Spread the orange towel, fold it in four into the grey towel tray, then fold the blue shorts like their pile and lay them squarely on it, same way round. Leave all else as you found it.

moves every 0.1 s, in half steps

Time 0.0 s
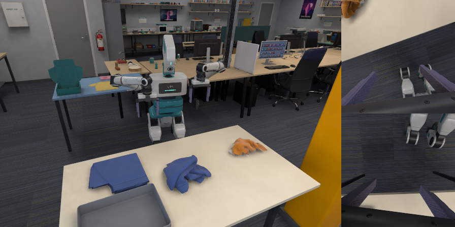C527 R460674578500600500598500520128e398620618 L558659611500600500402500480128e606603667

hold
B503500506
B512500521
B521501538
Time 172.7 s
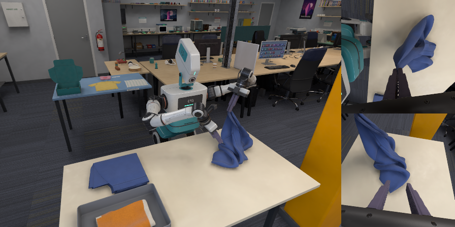C527 R572667491551583523540500408048e473643502 L599651552467593484571514431003e655622621

R537512521497500505500 L483542538512502498500
R537512521497500505497 L483544538512504498500
R537516519497502507500 L483544538511504496500
R535516519 L483544538511504496500
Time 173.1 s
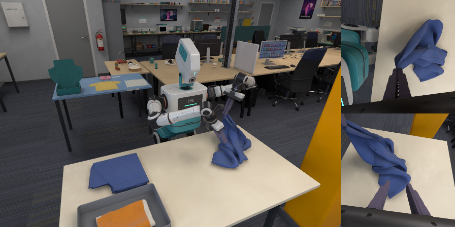C527 R580670496547586521539501408048e481641502 L595661561470595492570517431003e656625623

R534518518497502505500 L484546540512504498500
R532520516497502505500 L483546538512504498500
R530518516499500504500 L484542534510502498500
R525518511499500504500 L486536529508502498500
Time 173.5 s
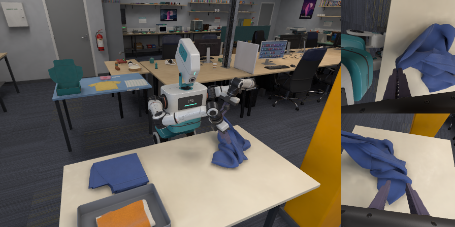C527 R587674500544588519539501408045e488641503 L592671569472596500569521430003e657627624

R518514509 L491528524506502499500
R511510506498502500500 L493520516504502499500e499498504
R505504503 L495510507
R502500502500500500500 L498502502502500500500
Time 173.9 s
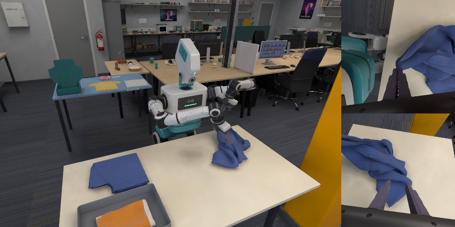C527 R589676501544588518538500407045e490642504 L591675572472596503568522430003e657628625

hold
R500500500
hold
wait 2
R509502502
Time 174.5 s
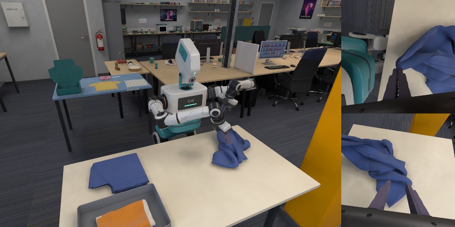C527 R589676501544588518538500408045e491642504 L591675572472596503568522430003e657628624

R517504503500502500497
R527508505502504500500
R538510508502506500500
R545516509502506498500
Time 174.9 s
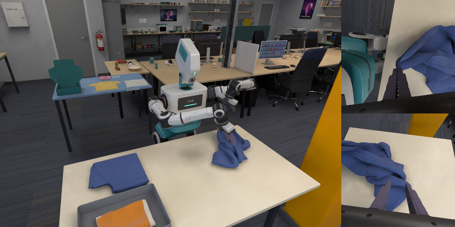C527 R596678502544588518535501406042e496642505 L591675572472596503568522430003e657628624

R549518510504506497500
R547522509504508497500
R547524509502508498497
R545524509502508498500
